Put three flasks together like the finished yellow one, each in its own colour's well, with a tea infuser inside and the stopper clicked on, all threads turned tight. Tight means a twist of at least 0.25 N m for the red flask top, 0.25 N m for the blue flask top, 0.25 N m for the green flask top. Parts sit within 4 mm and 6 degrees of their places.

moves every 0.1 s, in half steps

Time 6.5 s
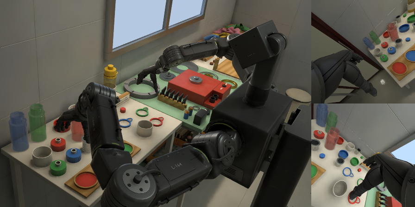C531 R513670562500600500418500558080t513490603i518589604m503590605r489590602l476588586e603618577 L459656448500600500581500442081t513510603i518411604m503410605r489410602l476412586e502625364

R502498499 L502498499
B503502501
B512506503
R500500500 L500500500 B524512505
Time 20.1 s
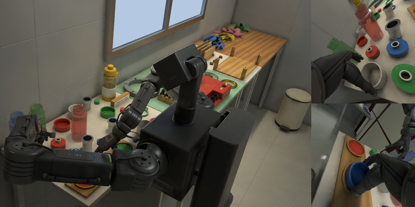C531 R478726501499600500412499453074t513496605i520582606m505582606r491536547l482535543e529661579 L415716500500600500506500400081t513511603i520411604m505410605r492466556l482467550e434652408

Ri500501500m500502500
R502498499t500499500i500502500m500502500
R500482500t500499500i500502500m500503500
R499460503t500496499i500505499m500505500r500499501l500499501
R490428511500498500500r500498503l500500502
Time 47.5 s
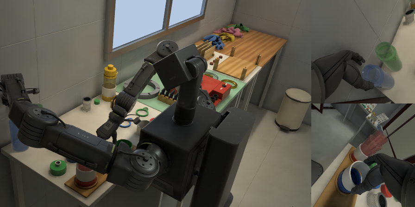C531 R478712501500600500434500425070t513498605i520581606m505580606r491535547l482535542e531634574 L386691519500600500547500412060t512497604i520425605m505424605r492466556l482467550e435643434

R500516500t500513501i499492501m501494500r500501500e490508498 L500542500t500497500i500502500m500503500
R502510499t500504501i500497501m500498500e496502500 L503530497t500491500i500508500m500508500
Rt500499500i500501500m500501500r500499500 L504514498500500500500t500488500i500511500m500512500
Rt500499500i500501500m500502500r500499500 L504504498t500489500i500511500m500511500
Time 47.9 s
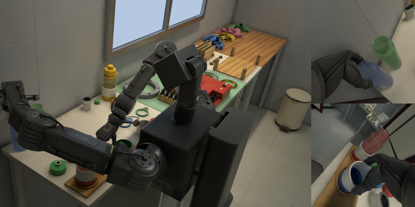C531 R478714502500600500433500425073t512496605i520582606m505581606r491535547l482535542e530635573 L386697519500600500547500412048t512491605i520431606m505432606r492466556l482467550e435646434

R502498499t500499500i500502500m500502500 Lt501497500i499499500m500499499
R503484501500502500500t500499500i500502500m500502500 Lt501489499i499501499m500500498r500500498l500500498
R503464507500504500500t500495499i500504499m500507500r500500501l500500501 L502498499t502482498i499505499m500504498
R508442532500514500500t500495499i500504499r500499503l500499503 L505484496500502500500t501484498i499507499m500506499r500500497
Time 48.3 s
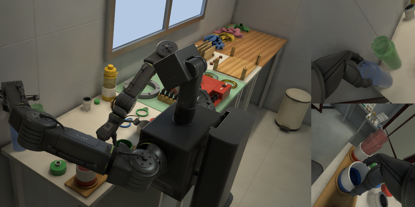C531 R478712502500600500433500426079t512494604i520585605m505585606r491535547l482535542e531633573 L385697519500600500547500412046t513489604i520430605m505431605r492466554l482467549e435646434

R513430560500524500500r500501504l500498505 L511464491500504500500t501482497i499512499m500511498l501500498
R520438590500534500500r500499505l500499503 L531436477500508500500r500500498
R523456606500540500500t500502501i500495501m500498500r500499506l501499505e617520542 L551416462500514500500i499512499r500500498l501500498e505452443
R523476617500544500500t500504501m500496500r500499504e618550544 L570412447500520500500r500500498l500500498e508448424
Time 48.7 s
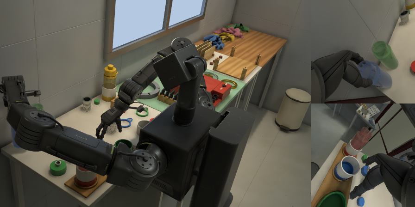C531 R480701516500600499421500439080t512491604i520587605m505589606r492534553l482533547e549631579 L390688516500600500543500410045t513489604i520431605m505432605r492466552l483467547e435641429

R522490619502546499500e611564538 L582416439500524500500e511454416
R523500621502548499500t500503501m501500500 L593426439500526500500r500500498l500500498e512466414
R524508623502548499500t500508502i499496501m500497500r500501499l500500499e596566519 L600432440499528498500e516472418
R524512623502548499500t500499500i499500500m500500499r500501500l501500500e587562509 L606438444499530498500e516478427
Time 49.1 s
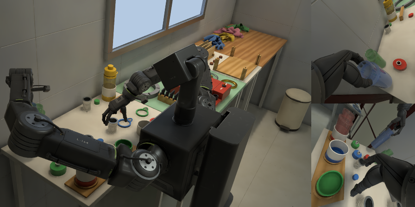C531 R484700536499600499407499463075t512496605i520583606m505586606r492534555l482533550e568642584 L405675506499600500530500404045t512490604i520431605m505433605r492466549l483467544e438634413

R524518623502548499500t500505501i500497501m500496500r500500499l500500499 L611440449499532498500t501481497m500509499r499499498l500499499e517482435
R522524624502548499500t500497499i500502499m500499500r500500501l500500501 L617444457499534498500e518484446
R522532624502548499500m501500500e559550496 L619446462499534498500e517486455
R523544621502546499500m500501500 L622450470499534498500e516486467
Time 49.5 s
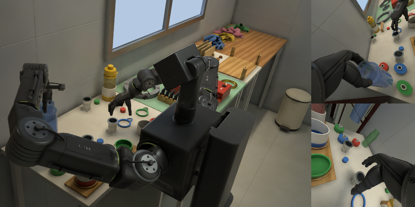C531 R487704558500600499400499491074t512496605i520583605m505583605r492534555l482533550e581651584 L424665498499600500511500401045t512490605i520431605m505433605r491465548l482466543e441631402

R523558617502544499500 L624452478499534498500e514484478
R519576603502540499500 L625456486499534498500e511482491
R516588585502534499500e508530499 L628462493499534498500e510478502
R512584556502522499500 L631472503498534496500e507476516
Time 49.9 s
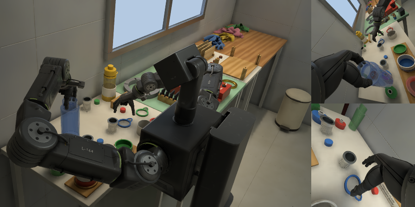C531 R490716576500600499401500515076t512495605i520584605m505584605r492534556l482533550e587658583 L446658495499600500490500400045t512490605i520432605m505433606r491465548l482466543e443627399

R509568529502512499500 L632482511498534496500e506476528
R505540511 L628500518499532498500e502478539
L619520522499530498500e500482544
R502504499 L599546522501526497500e493492544
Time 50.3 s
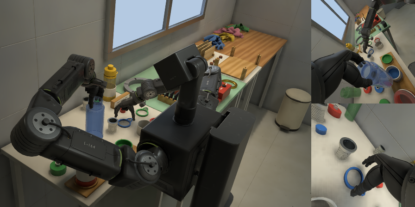C531 R491725580500600499402500520076t512495605i520584605m505584605r492534556l482533550e586660584 L468657498499600500472499404045t512490605i520432605m505433606r491465548l482466543e444623405

L578566518501520497500
L549568511
L526558504
L511536500
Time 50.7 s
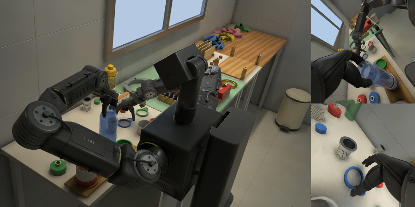C531 R491725580500600499402500520076t512495605i520584605m505584605r492534556l482533550e586660584 L478668501500600500463500407045t512490605i520432605m505433606r491465548l482466543e443624410

L505516498500502500500
hold
hold
hold
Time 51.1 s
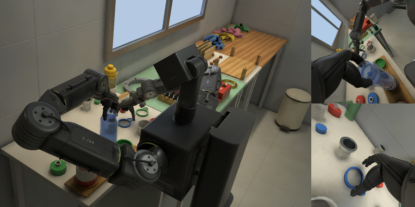C531 R491725580500600500402500520076t512495605i520584605m505584605r492534556l482533550e586660584 L478670501500600500462500407045t512490605i520432605m505433606r491465548l482466543e442624411

hold
R499498498
R498498496
hold
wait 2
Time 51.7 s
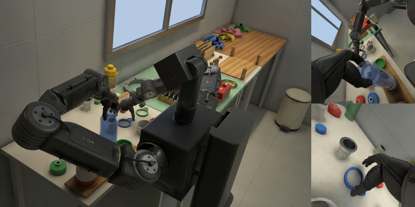C531 R491725580500600499402500520076t512495605i520584605m505584605r492534556l482533550e586660584 L478670501500600500463500407045t512490605i520432605m505433606r491465548l482466543e442624411

R498514496 L498502496
R498530496 L497504497501500497500
R498538496 L496510500
R501534497 L497514499
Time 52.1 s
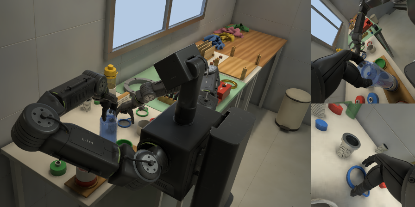C531 R491730580500600499402500520076t512495605i520584605m505584605r492534556l482533550e584660584 L478671501501600500463500407045t512490605i520432605m505433606r491465548l482466543e442625410

R501522497 L499518498
Rt500503500i500496500m500497500e499508503 L501524497
R501502497t500508500i500490500m500492500 L502536495e497506503
R501502497t500511500i500487500m500488500 L502550495
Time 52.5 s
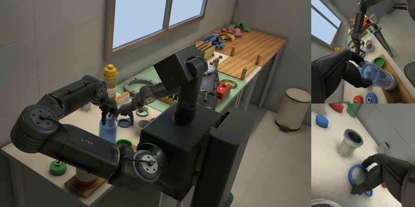C531 R491732580500600499402500520065t512500605i520577605m505579605r492534556l482533550e583662585 L478677501501600500463500407045t512490605i520432605m505433606r491465548l482466543e441627411

Rt500511500i500494500m500489500 L500558496
Rt501503501i500498501m500501500 L500562496
Rt501510501i500495501m500498500r500500498l500500498 L501560497
R502498499t501518501i499491501m500495500 L501556497
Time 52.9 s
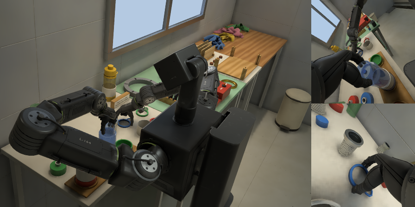C531 R491733580500600500402500520063t513501605i520576606m505577605r492534555l482533549e583661585 L478688501501600500462500407045t512490605i520432605m505433606r491465548l482466543e439630412

R501482497t501519500i499490500m500494500r500500497l501500498 L502542499e497508512
R500458496i499489500m500493500l501501498 L501526497t501486498i499508499m500507498r500499499l500499500
R499420487502494499500m500492499r500500498 L501512497t500495500i500503500m500502500r500499500l500499500
R497390479502488499500r500500498l500500498 Lt500501500i500499500m500499500r500501500l500501500
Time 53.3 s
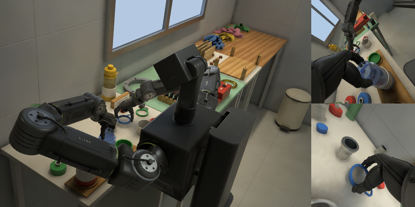C531 R491724579500600500402500519061t513502605i520576606m505576605r492534552l482534547e585661584 L477693501501600500462500407046t512491605i520431605m505432606r491465548l482465543e439631413

R495374463500480500500r500500498l500500498 Lt500501500i500498500r500501500l500501500
R493372449500472500500 L501496497t500501500i500498500m500498500
R491384436500462500500m500493500r500500498l500500498 L499482498t500502500i500498500m500498500
R489398426500456500500 L496464502500502500500t500505500i500495500m500494500r500500501l501500501
